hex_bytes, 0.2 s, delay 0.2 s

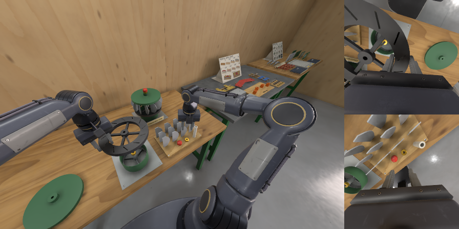R 86 493 442, 0 100 0, 100 0 -1, 39. L -288 425 283, 2 100 -1, -71 1 -70, 40. Base. Camera 672, 0 66 75, 100 0 0

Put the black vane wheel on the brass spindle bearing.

800800800800800800A57801804833800800800B9C800800800
